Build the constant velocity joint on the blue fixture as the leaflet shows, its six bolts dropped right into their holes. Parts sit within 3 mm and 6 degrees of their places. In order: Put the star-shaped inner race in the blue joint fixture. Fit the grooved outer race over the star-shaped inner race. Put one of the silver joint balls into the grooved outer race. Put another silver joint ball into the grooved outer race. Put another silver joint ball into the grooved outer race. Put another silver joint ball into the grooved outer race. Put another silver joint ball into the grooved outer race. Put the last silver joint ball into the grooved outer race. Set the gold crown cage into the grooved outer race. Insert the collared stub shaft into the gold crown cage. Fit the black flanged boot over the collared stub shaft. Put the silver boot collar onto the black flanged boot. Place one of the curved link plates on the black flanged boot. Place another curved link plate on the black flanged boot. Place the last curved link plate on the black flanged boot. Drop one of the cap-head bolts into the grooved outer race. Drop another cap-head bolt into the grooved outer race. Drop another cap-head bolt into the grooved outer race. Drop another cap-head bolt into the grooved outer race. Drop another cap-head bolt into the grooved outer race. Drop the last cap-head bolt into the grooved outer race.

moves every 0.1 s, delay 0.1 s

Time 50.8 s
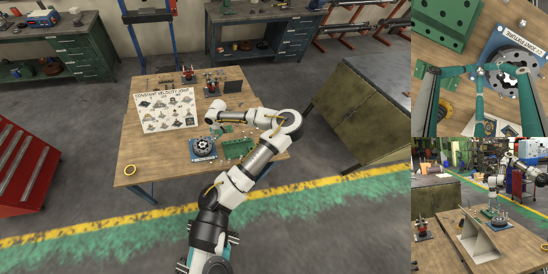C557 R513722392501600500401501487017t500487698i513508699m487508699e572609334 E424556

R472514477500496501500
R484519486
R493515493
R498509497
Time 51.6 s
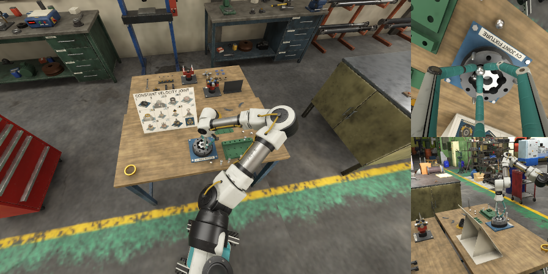C557 R504728385500600500402500482017t500487698i513508699m487508699e570610337 E424556

Rt500506498i490494497m510494496
Rt500499500i500500501m500500501
Ri501500500m499500500
Rt500499500i501501500m499501500
Rt500498500i501501499m499501499
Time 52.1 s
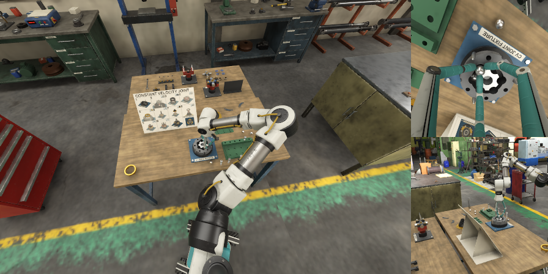C557 R504728385500600500402500482021t500485699i515509699m485509700e570610337 E424556

Rt500498500i502501500m498501500
Rt500494500i504502500m495502500
Rt500494500
Rt500495501i503501500
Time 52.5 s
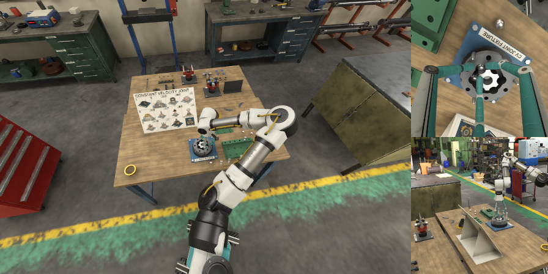C557 R504728385500600500402500482030t500479699i519511699m481511699e570610337 E424556

hold
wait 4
R502489500
R507481503
R520478510
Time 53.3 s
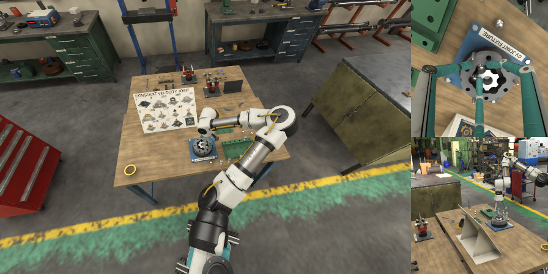C557 R504726386500600500402500482033t500477700i520511699m480511699e570609336 E424556

R534482518t500497500i502501500m497502500
R547492525i503502500
R555501530
R559506532
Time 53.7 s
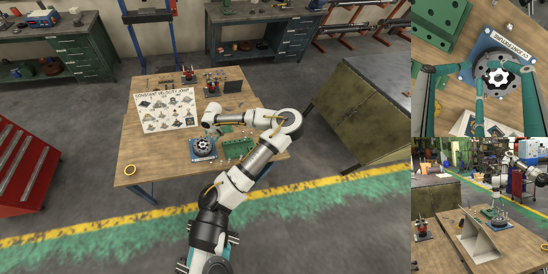C556 R515722392500600500402500482039t500474700i522513699m478513699e575609331 E424556

R561509533
R561509533
R561510533
R561510533
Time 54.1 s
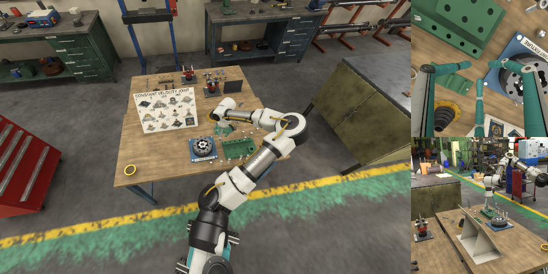C556 R534725403499600500402499482040t500474700i523513699m477513699e578613330 E424556

R561510533
R560509533
R559509532
R558510531
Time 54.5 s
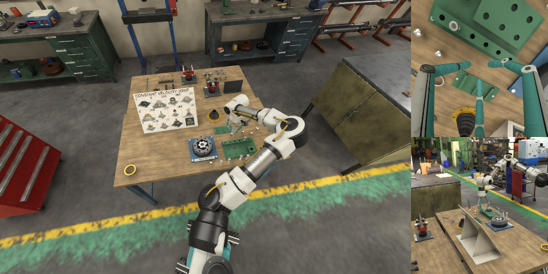C557 R554728414499600500402499482040t500474700i523513699m477513699e580619332 E424556

R555512529
R543515523
R530515516
R516511508
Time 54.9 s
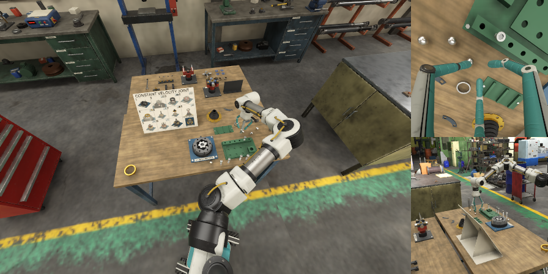C557 R570733422499600500402499482040t500474700i523513699m477513699e580627336 E424556

hold
hold
hold
R499499499
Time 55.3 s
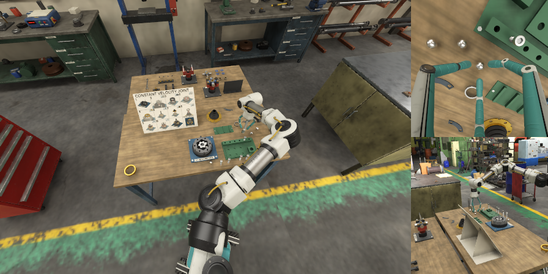C557 R573735424500600500402500482040t500474700i523513699m477513699e580628336 E424556

hold
hold
hold
R498499499
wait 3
R499507498
R499514497
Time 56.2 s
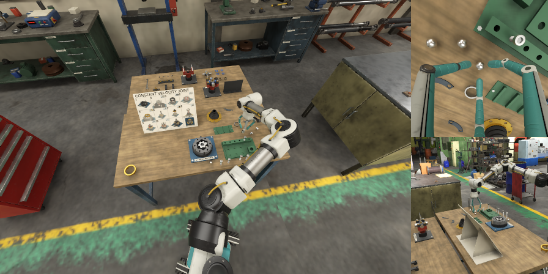C557 R573735424500600500402500482040t500474700i523513699m477513699e580628337 E424556

R499520497
R499519498
R500513498
hold
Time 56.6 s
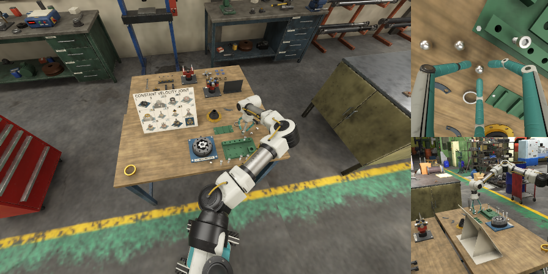C557 R573742424500600500402500482040t500474700i523513699m477513699e580630338 E424556

hold
Rt500503500i498499500m502499500
Rt500509500i493496500m507496500
Rt500511500i490494500m510494500
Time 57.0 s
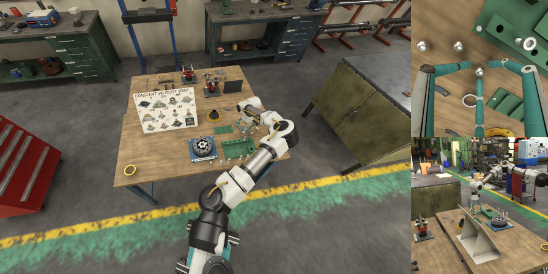C557 R573743424500600500402500482037t500476700i522513699m479513699e580631338 E424556

Rt500506500i492495500m504497500
Rt500504500i496498500m504497500
Rt500504499i497498499m504498499
Rt500509497i491495496m510494496
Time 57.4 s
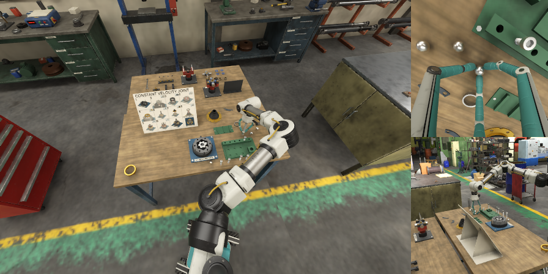C557 R573743424500600500402500482020t500485700i514508700m485508700e580631338 E424556

R499499499t500510496i488493495m512493495
hold
Rm512493496
Rt500509497i488492495m512493495
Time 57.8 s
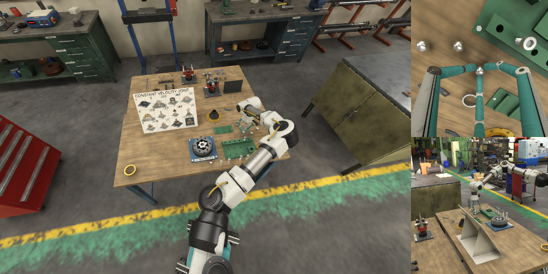C557 R573743424500600500402500482017t500486699i513508699m486508699e580631338 E424556

hold
hold
hold
R492490496
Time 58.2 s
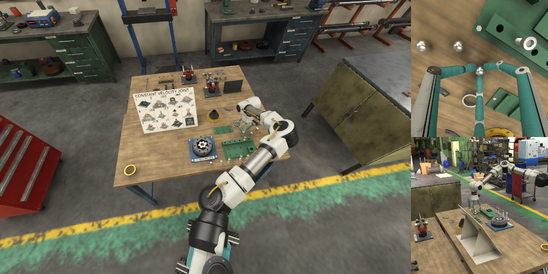C557 R573743424500600500402500482017t500486699i514508699m487508699e580631338 E424556

R483483493
R467477487
R452477482
R440478478
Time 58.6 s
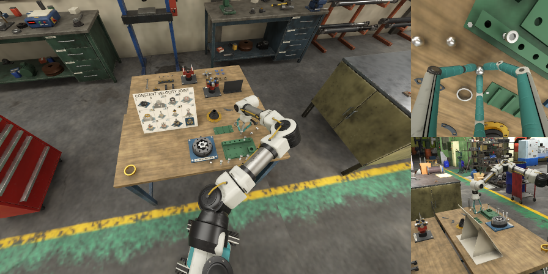C557 R565737421500600500402500482017t500486699i514508699m487508699e579626336 E424556

R433480476
R431480475
R431481474
R430481474
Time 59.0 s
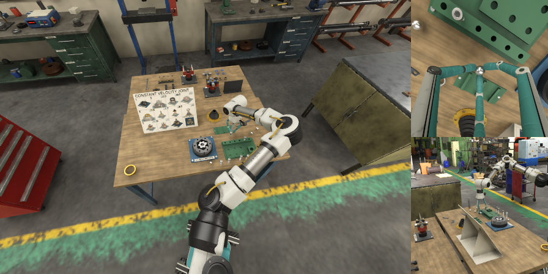C557 R543731414501600501402501482017t500486699i514508699m487508699e577619335 E424556

R430481474
R430481474
R431481474
R431481475e484501518
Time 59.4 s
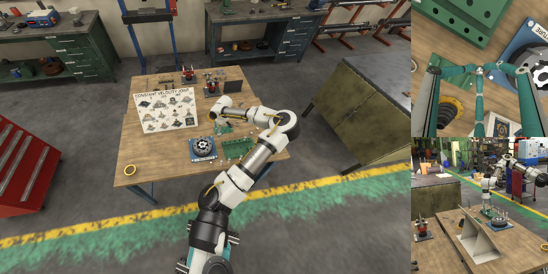C557 R521725406501600501402501482017t500486699i514508699m487508699e572614337 E424556

R432483475
R435490476
R443499479
R459511484
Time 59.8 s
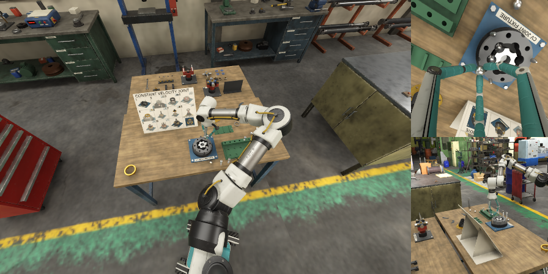C557 R500722399501600500402501482017t500486699i514508699m487508699e567615344 E424556

R475518490
R489517494
hold
hold
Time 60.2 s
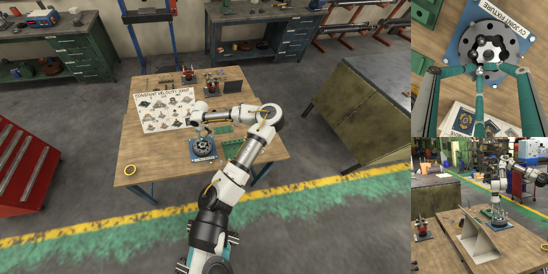C557 R494728397500600500402500482017t500486699i514508699m487508699e563617348 E424556

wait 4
R501498499
R502498499
hold
hold
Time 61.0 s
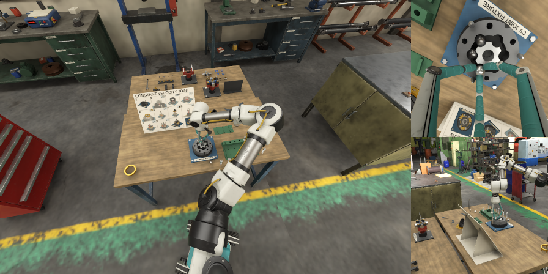C557 R494728397500600500402500482017t500486699i514508699m487508699e564617347 E424556

hold
hold
Rt500504499i493497498m506496498
Rt500499500i500500501m500500501
Ri501500500m499501500
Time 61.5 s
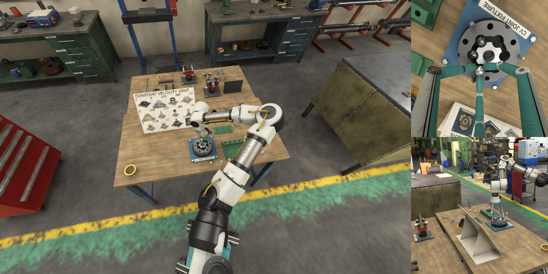C557 R494728397500600500402500482018t500486699i514508699m486508699e564617347 E424556

Rt500499500i501500500
Rt500498500i502501499m499501499
Rt500497500m498501500
Rt500494500i504503500m495502500
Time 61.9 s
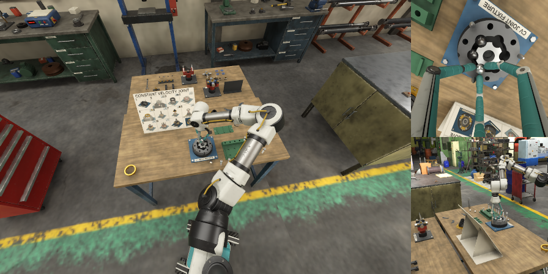C557 R494728397500600500402500482023t500483699i516509699m485509699e564617347 E424556

Rt500495500m496502500
Rt500496500
hold
Ri501500500
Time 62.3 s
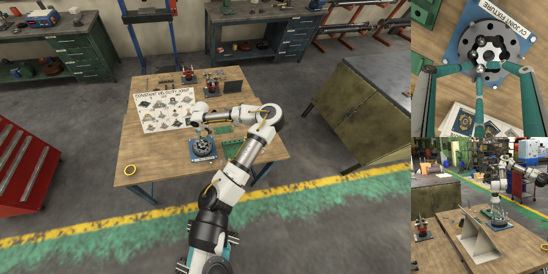C557 R494728397500600500402500482033t500477699i520511699m480511699e564617347 E424556

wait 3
R500493498t500504500i496498500m503498500
R500488497
R500487497t500504500i496498500m503498500
Rt500504500i496498500m503498500
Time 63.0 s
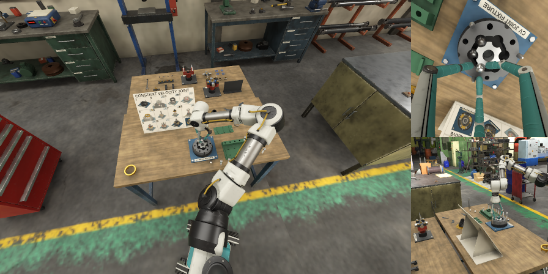C557 R494726396500600500402500482026t500480699i517510699m483510699e564616347 E424556

Rt500504500i496498500m503498500
Rt500504500i496498500m503498500
Rt500504500i496498500m503498500
Rt500504500i496498500m503498500
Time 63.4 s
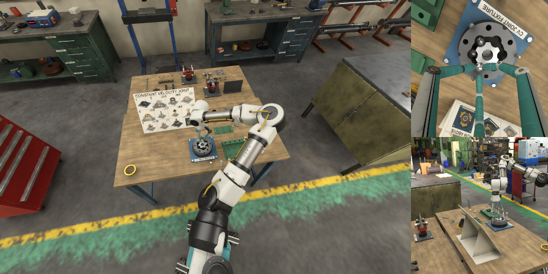C557 R494725396500600500402500482016t500486699i512507699m487507699e564616346 E424556

Rt500504500i496498500m503499500
Rt500504500i497498500m503499500
Rm503498500
Ri497498499
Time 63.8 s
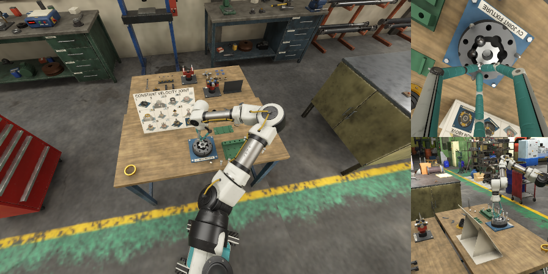C557 R494725396500600500402500482006t500491699i507505699m490506699e564616346 E424556

Rt500508497i489493495m510494496
Rt500501500i499499500m501500500
Rt500498501i503502501m499501501
Rt500498501
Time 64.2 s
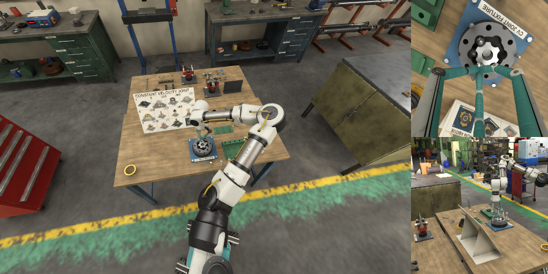C557 R494725396500600500402500482002t500492699i505503699m493504699e564616346 E424556

R500500499i502501501
R500501499
R500503499
R501503499
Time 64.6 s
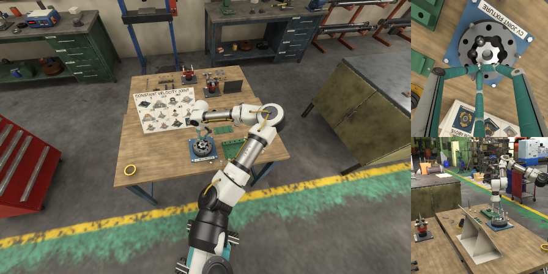C557 R494725396500600500402500482004t500492699i507505700m493504699e564616347 E424556

R501504499
R501504499
R500503498
hold
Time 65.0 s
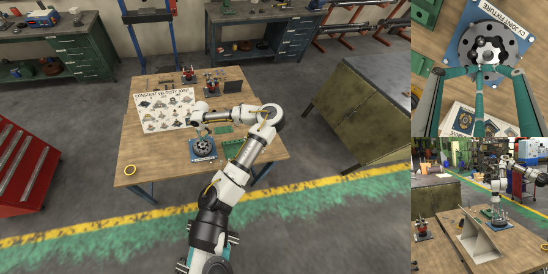C557 R494727396500600500402500482004t500492699i508505700m493504699e564617347 E424556

R500500498
hold
hold
hold
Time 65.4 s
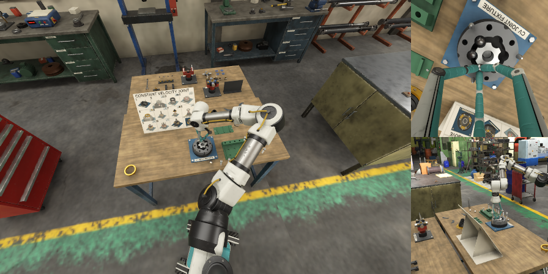C557 R494727396500600500402500482004t500492699i508505700m493504699e564617347 E424556

hold
hold
hold
R500488499
R500478499
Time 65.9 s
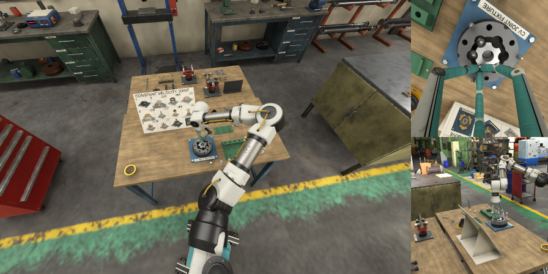C557 R494727396500600500402500482004t500492699i508505700m493504699e564617347 E424556

R500471499
R500470499
R500478499
R500487499
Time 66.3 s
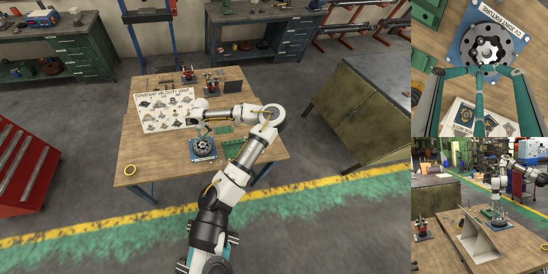C557 R494719396500600500402500482004t500492699i508505700m493504699e565615345 E424556

hold
hold
hold
B499500499
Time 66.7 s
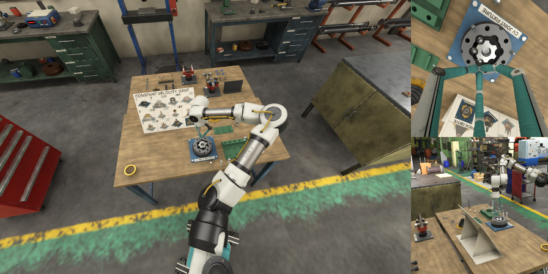C557 R494717396500600500402500482004t500492699i508505700m493504699e565615344 E424556

B491497492
B477492481
B464488471
B461487469
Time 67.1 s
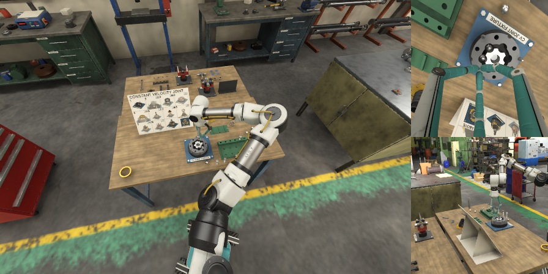C556 R495717397501600500402501482004t500492699i508505700m493504699e567615346 E424556

B468489475
B483495486
hold
hold
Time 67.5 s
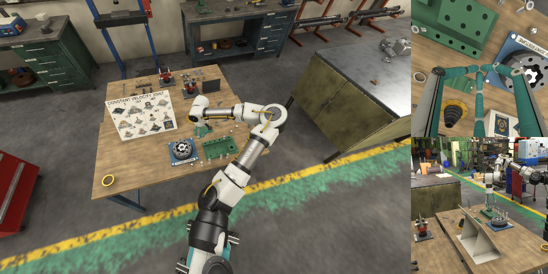C557 R493718395499600500402499482004t500492699i508505700m493504699e564614342 E424556

hold
hold
hold
hold
